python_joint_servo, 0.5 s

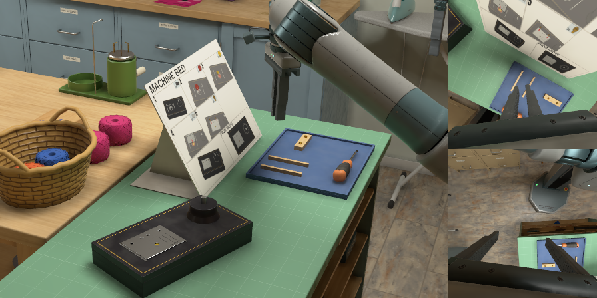R joints 150 62 -106 121 -46 108 -118, 363 -339 295, 0 0 -100, 0 100 0, 128. L joints 125 16 -117 86 -55 80 108, 623 61 159, 0 0 -100, 76 -65 -1, 18. Torso joints 600. Base. Camera -193 1541 843, 50 -76 -42, -83 -56 3
right.servo_j([2.621, 1.081, -1.845, 2.108, -0.808, 1.885, -2.059])
right.gripper.move(0.128)
left.servo_j([2.181, 0.285, -2.034, 1.502, -0.962, 1.389, 1.882])
left.gripper.move(0.018)
torso.move(0.600)
base.move(0.000, 0.000, 0.000)

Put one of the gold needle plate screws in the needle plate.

right.servo_j([2.621, 1.080, -1.845, 2.108, -0.807, 1.884, -2.058])
left.servo_j([2.088, 0.030, -2.066, 1.352, -0.938, 1.276, 2.225])
